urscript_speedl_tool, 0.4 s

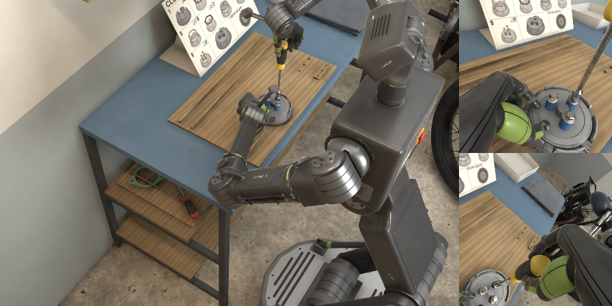R 174 1162 1352, -1 100 2, 42 -1 91, 25, tips 15 26 124, 21 65 125, 4 67 126, -12 60 121, -28 62 109. L 128 1377 1305, 51 76 40, 61 1 -79, 11, tips 19 -28 124, 17 -64 125, 7 -44 73, -10 -41 65, -21 -39 59. Base. Camera 1434, 1 78 63, 100 -1 0

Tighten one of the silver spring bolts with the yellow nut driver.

speedl(in_tool([-0.007, -0.003, 0.001, 0.00, 0.00, 0.00]), a=5) # right
rq_move(183) # right
set_thumb([-0.001, -0.032, 0.007]) # right
set_index([0.001, 0.017, 0.003]) # right
set_middle([0.001, 0.016, 0.002]) # right
set_ring([0.000, 0.005, 0.000]) # right
set_little([0.000, 0.005, 0.000]) # right
speedl(in_tool([0.000, 0.000, 0.000, 0.00, 0.00, 0.00]), a=5) # left
rq_move(221) # left
set_thumb([0.000, 0.000, 0.000]) # left
set_index([0.000, 0.000, 0.000]) # left
set_middle([0.000, 0.000, 0.000]) # left
set_ring([0.000, 0.000, 0.000]) # left
set_little([0.000, 0.000, 0.000]) # left
set_base([0.000, 0.000, 0.000])
